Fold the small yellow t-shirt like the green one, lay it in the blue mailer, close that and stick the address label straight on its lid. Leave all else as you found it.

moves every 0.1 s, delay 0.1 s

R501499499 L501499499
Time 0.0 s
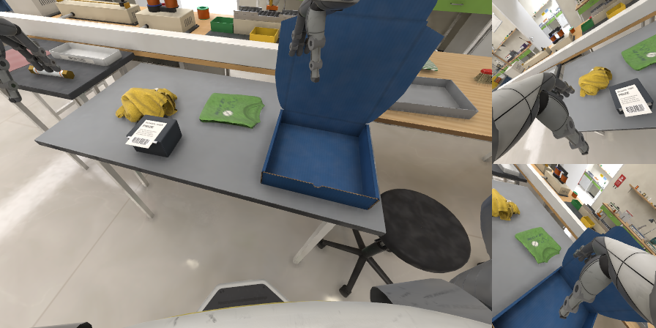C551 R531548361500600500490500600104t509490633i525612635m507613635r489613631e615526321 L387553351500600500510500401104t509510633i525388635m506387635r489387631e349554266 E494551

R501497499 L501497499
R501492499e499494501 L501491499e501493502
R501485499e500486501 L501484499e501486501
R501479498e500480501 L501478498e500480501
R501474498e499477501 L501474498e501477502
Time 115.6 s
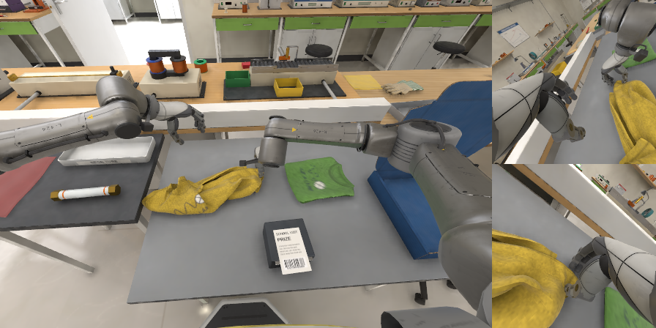C549 R513651375500600500495500600034t515526633i524576635m507576635r489576631e596574328 L454605375513599511428517433061t512488634i525410635m506411635r489410631e364563294 E497549

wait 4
Rt500503500i500497500m500498500r500497500
R501500499t500506499m500499500r500495500
R501501499t500501500i500499500r500497500
Rt500501500i500499500
Rt501513497i500492498m500496499r500497500
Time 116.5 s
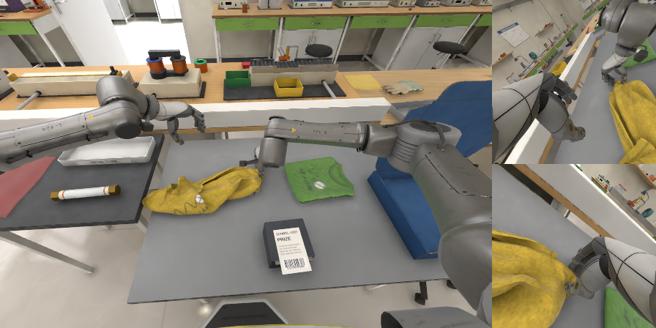C549 R513651375500600500495500600029t515529634i524573635m507575635r489573631e596574328 L454605375513599511428517433061t512488634i525410635m506411635r489410631e364563294 E497549

R500500500t503529490i499483495m500491497r500496500
Rt500499500i500501500m500500501r500499500
R501501499t498491503i501504502m500500501r500500499
R501501498t498493503i500503502m500501501r500499500
R501501499t501514495i499491497m500495498r500496500
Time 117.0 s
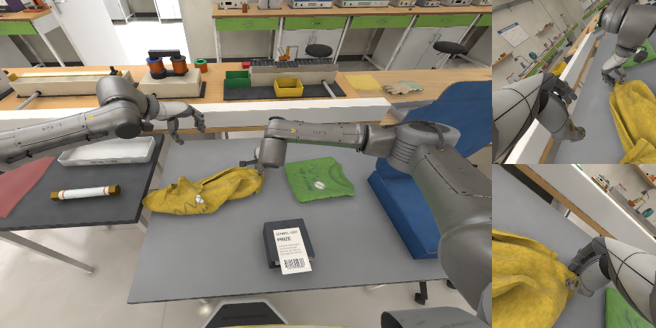C549 R513652375500600500495500600020t516535634i525569635m507572635r489570631e596575328 L454605375513599511428517433061t512488634i525410635m506411635r489410631e364563294 E497549

R500501499t500498500i500501500m500500501r500498501
R500501499t499495502i501501501m500498501r500498500
R500501499t498496502i500502501m500501500r500498500
R501502499t501514495i499491497m500496498r500497500
Rt503527489i498484494m500492497r500497500
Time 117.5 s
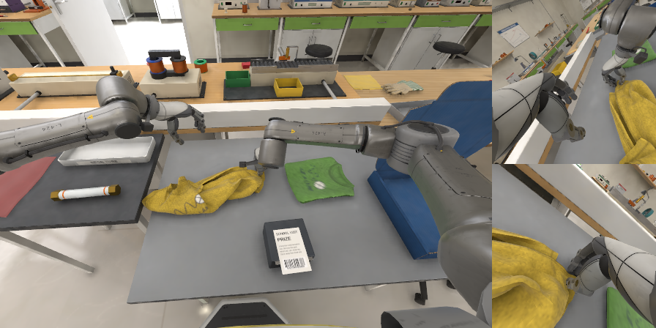C549 R513652375500600500495500600013t517539633i524566635m507569635r489566631e596575328 L454605375513599511428517433061t512488634i525410635m506411635r489410631e364563294 E497549

Rt499493502i501504501m500502501r500501500
Rm500501502r500500499
Rt498489504i501506502m500502502r500499500
R500502498t500509497i499494498m500496499r500497500
Rt503526489i498483494m500492496
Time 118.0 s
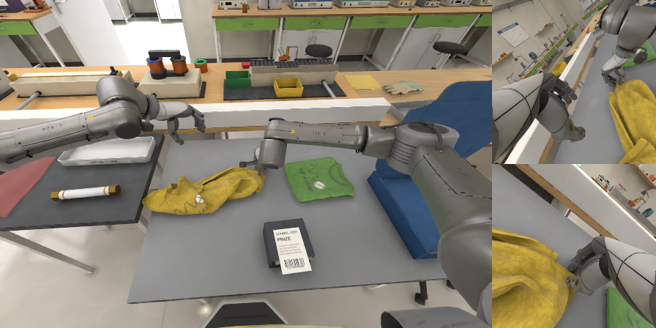C549 R513652375500600500495500600010t517541633i525567635m507567635r489565631e596575328 L454605375513599511428517433061t512488634i525410635m506411635r489410631e364563294 E497549

Rt504533483i497479492m499490495r500498500
R501500499t502524487i498485494m499493497
R501501499t502525486i497483493m500494498r500499500
Rt503526485i497482492m500494498r500498500
Rt503527485i497481492
Rt503527485m500494498r500498500
Rt503527485m500494498
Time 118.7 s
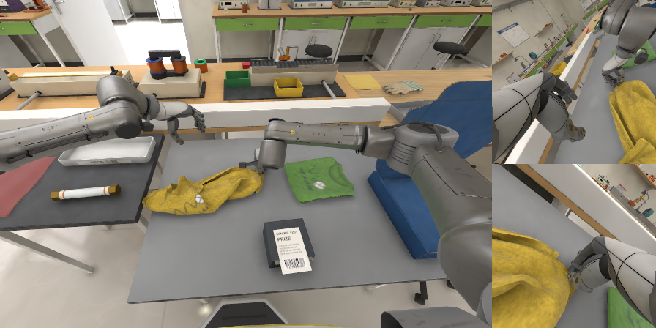C549 R513653375500600500495500600000t519550630i523562634m506559632r489561631e596575328 L454605375513599511428517433061t512488634i525410635m506411635r489410631e364563294 E497549

Rt503527484i499480491r500498500
Rt503528484i499479491m500493497
Rt503528484
R502502499t503528484
Rt503528484
Rt503528483
Rt503528483
R502501499t503528483 Lt501497500i500502500m500502500r500502500
R502497499t503528483 L502499499500499500500t501493500i500506500m500506500r500506500
R502491498t503528483 L503500500500498501500t502490500i500509500m500509500r500509500
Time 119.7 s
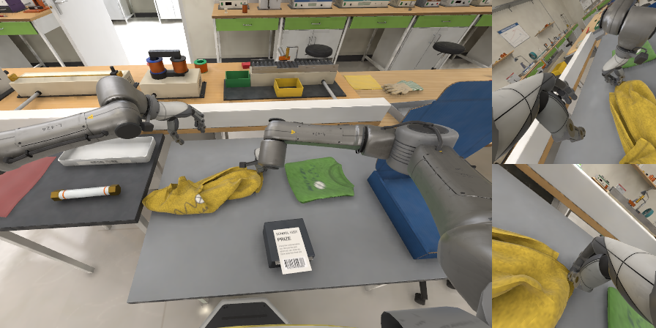C549 R513653375500600500495500600000t519550630i519561634m506557633r489559631e596575328 L454605375513599511428517433061t512488634i525410635m506411635r489410631e364563294 E497549

R501483498t503528483 L504500500499497501500t502489500i500511500m500511500r500511500
R501479497t503528483 L504500499499496501500t500495500i500503500m500501500r500506500
R501477496t503528483 L505501499499495502500t500503500m500500501r500501500
R502476495500499499500t503528483 L507503500499495502500t500502500i500502500m500501500r500501500
R503476493500497499500t503528483 L508503501499494501500t500498500i500505500m500505500r500503500
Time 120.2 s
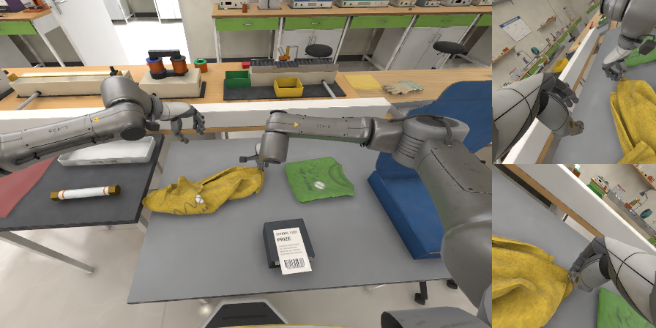C549 R514644374500600500495500600000t519550630i519561634m506557633r489559631e598570328 L456606376510599510432514428042t514477634i525420635m506419635r489421631e366565295 E497549

R504477491500496500500t503528483 L508503501499493501500
R505476487500496500500t503528483 L509503500498492502500t501496501
R506477484500496500500t503528483 L509503500498492502500t501489498i500507498m500503499
R506478483499496500500t503528483 L510503501499493501500t500501500i501500500m500500501
R506480481499496500500t503528483 L510504501499493501500t500501500i500498500m500500501
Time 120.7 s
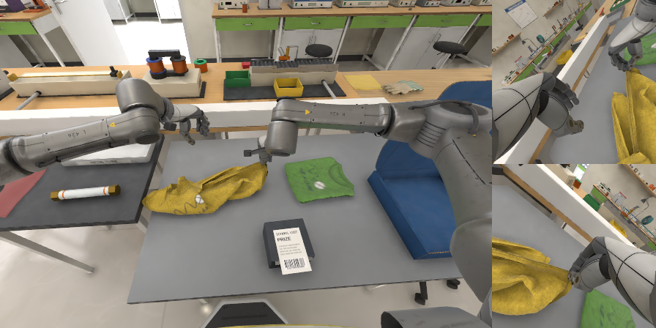C549 R516631368501600501489499599000t519550630i519561634m506557633r489559631e603562327 L460608376506599508442510419032t515474634i525426635m506424635r489424631e370569300 E497549

R507482480500496500500t503528483 L511505501499492502500i500496501m500499500
R507484480500496500500t503528483 L511506501499492502500
R507487480499496500500t503528483 L512506501498492501500
R507489479499496500500t503528483 L513507501498493501500
R507490478500495500500t503528484 L513509501498493501500
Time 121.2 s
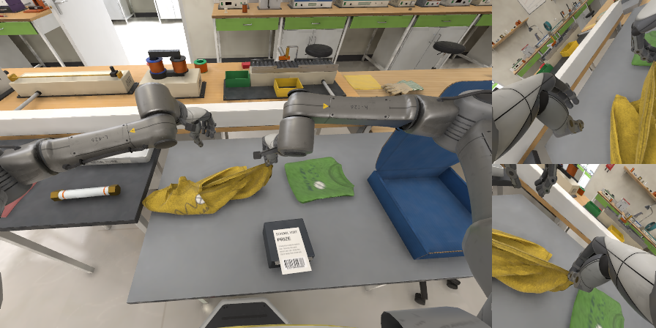C549 R519622358500600500481500598000t519550630i519561634m506557632r489559631e610555324 L465612378503600506455506411034t514475634i525424635m506424635r489424631e377573305 E497549

R507491478500495500500t503528484 L514511501498493501500
R507493476499496500500t503528483i502479491 L515512501498493501500
R507494475499496500500t503528483r500499500 L515513501499493501500
R507495476500496500500t503528483 L515513501499494501500
R506496479500497500500t503529484 L513512500498495501500
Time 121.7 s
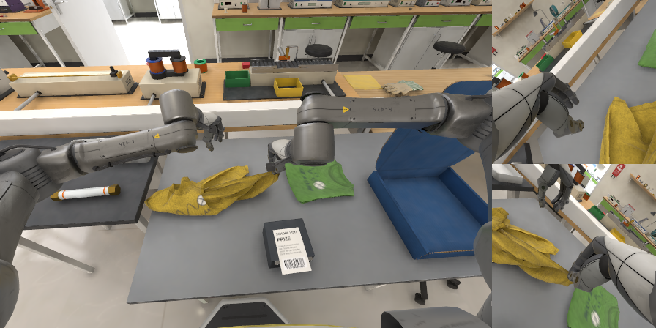C549 R523618346500600500473500596000t519550631i519561634m506557633r489558631e616552320 L473618379501600502467502406034t514475634i525424635m506424635r489424631e386579311 E497549

R504498484499497500500t503529484 L510509500499496501500
R503499489t503529483 L507506500500497501500
R501499494t503529483i502477490m500493497 L503502499500498500500
R500499497t503529483
Rt503529483r500499500 L499499499
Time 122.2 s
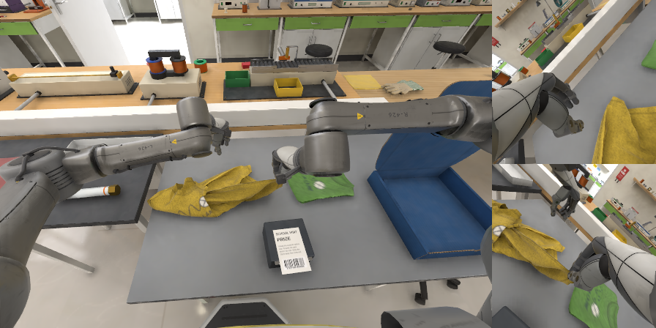C549 R525617339500600500469500595000t519551631i520562635m506558633r489558631e619551317 L478623379500600500474500403034t514475634i525424635m506424635r489424631e392583313 E497549

Rt503529483m499492497
Rt503529482i495478490
Rt503529483m499491496r500499500
R499500499t503529483
Rt503529483i496478490
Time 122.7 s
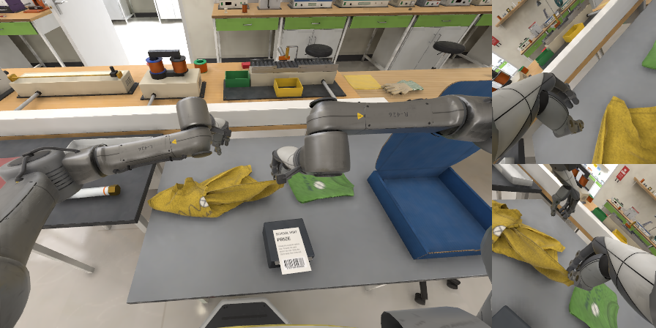C549 R525617339500600500469500595000t519552631i525561635m506557633r489557631e619551317 L478623379500600500474500403034t514475634i525424635m506424635r489424631e392583313 E497549

Rt503529483i497477489r500499500
Rt503529483i496476489
Rt503529483m500491496
Rt503529482
Rt503529482r500499500
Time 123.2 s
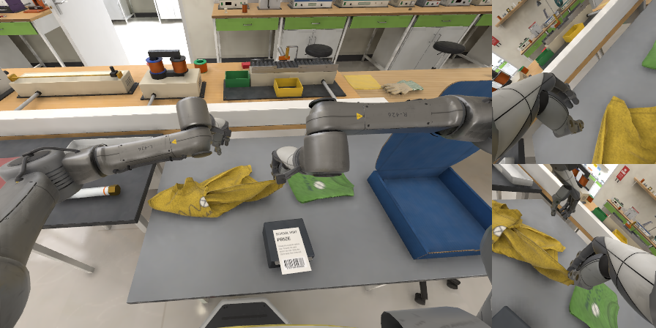C549 R525618339500600500469500595000t519553631i524562636m506557634r489555631e619551317 L478623379500600500474500403034t514475634i525424635m506424635r489424631e392583313 E497549

Rt503529482m500490495
Rt503529482
Rt503529482
Rt503529482 L503501499500501500500
Rt503529482 L508503499
Rt503529482 L512505500500502500500e510500506
Rt503529482 L516507500500502500500
Rt503529482 L519510500500503500500
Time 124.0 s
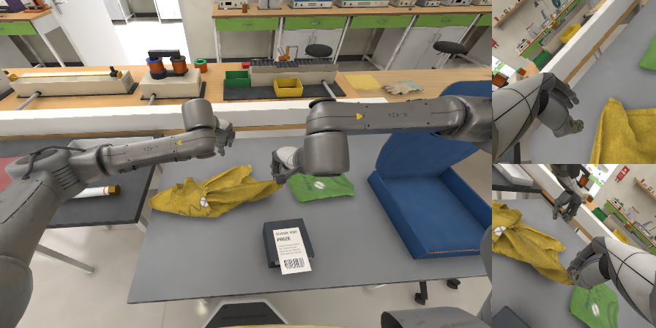C549 R525618339500600500469500595000t519553631i524562636m506557634r489554631e619551317 L481625380500600500472499404034t514475634i525424635m506424635r489424631e394583315 E497549

Rt503529482 L519512500501503500500
Rt503529482 L518513499501503500500
Rt503529482 L516514499500503500500
Rt503529482 L515515499500504499500
Rt503529482 L513516499501504499500
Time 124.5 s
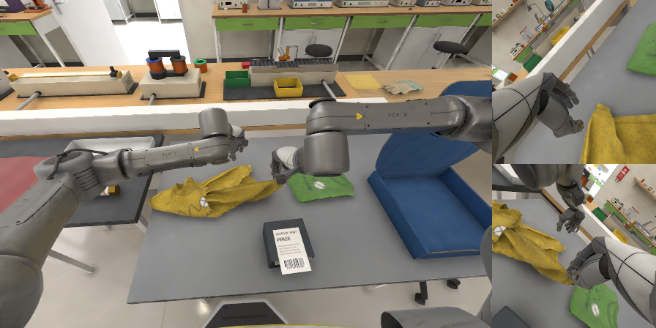C549 R525618339500600500469500595000t519553631i524562636m506557634r489554631e619551317 L492632380499600499467499406034t514475634i525424635m506424635r489424631e402587317 E497549

Rt503529482 L511517499501503500500
Rt503529482 L509517499500502500500
Rt503529482 L507518499
R499499499t503529482 L506519499
Rt503529482 L505519499
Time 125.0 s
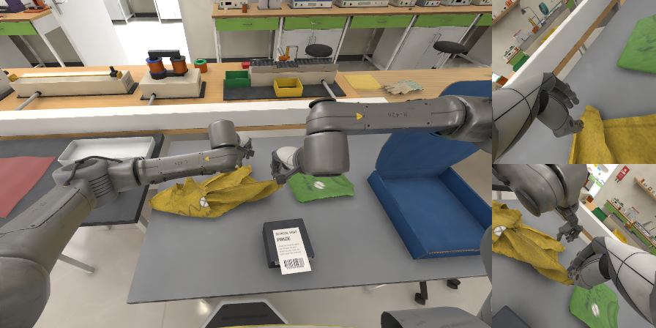C549 R525618339500600500469500595000t519553631i524562636m506557634r489554631e619551317 L497643380499600500462499407034t514475634i525424635m506424635r489424631e407593316 E497549

Rt503529482 L503518498e505508497
Rt503529482 L502515498
Rt503529482 L501510499
Rt503529482 L500505499
Rt503529482
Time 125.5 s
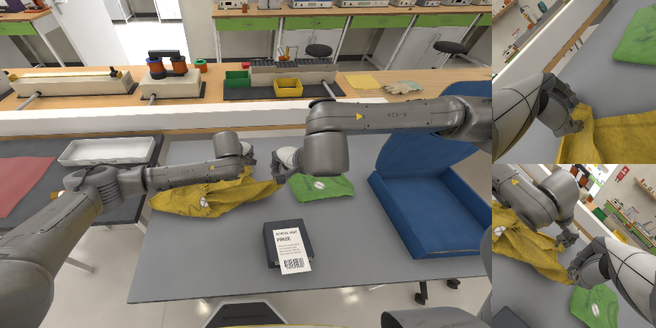C549 R525618339500600500469500595000t519553631i524562636m506557634r489554631e619551318 L499651380500600500463500407034t514475634i525424635m506424635r489424631e410597315 E497549

Rt503529482 L499500499
Rt503529482
Rt503529482
Rt503529482
Rt503529482 L499500499
Rt503529482 L499501499
Rt503529482 L499502499t500500501
Rt503529482 Li500501500r500501500
Rt503529482 Lr500503500
Rt503529482 Lt501487497i499507498m500504499r500506500
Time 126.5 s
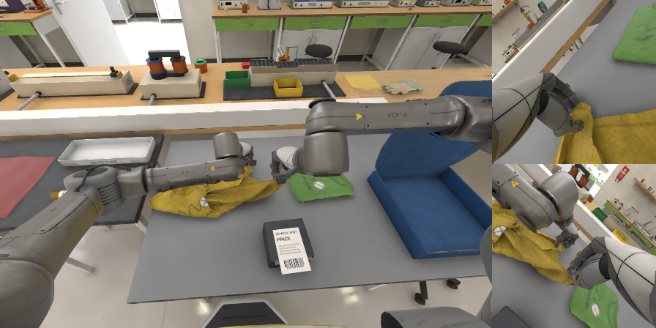C549 R525618339500600500469500595000t519553631i524562636m506557634r489554631e619551318 L499651380500600500463500407034t514474634i525424635m506424635r489424631e410598315 E497549

Rt503529482 Lt503472491i499516496m500508498
Rt503529482 Lt505461483i498521493m500512496
Rt503529482 L500501499t503469486i498518494m500510497r500503500
Rt503529482 L500500499t501482492m500508498r500504500
Rt503529482 L500500499t500486494i499511497m500503500
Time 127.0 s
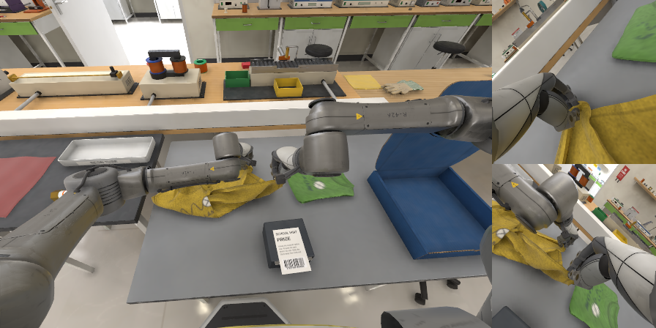C549 R525618339500600500469500595000t519553631i524562636m506557634r489554631e619551317 L499652380500600500463499407000t519451628i524437632m506435632r489430631e410598314 E497549

Rt503529482 L500501499t500490497i499510498m500501501r500504500
Rt503529482 L500502499t499497500i500508499r500504500
Rt503529482 Lt498501502i500505500m500499502r500504500
Rt503529482 Lt498504502i500503500r500504500
Rt503529482 Lt498504502
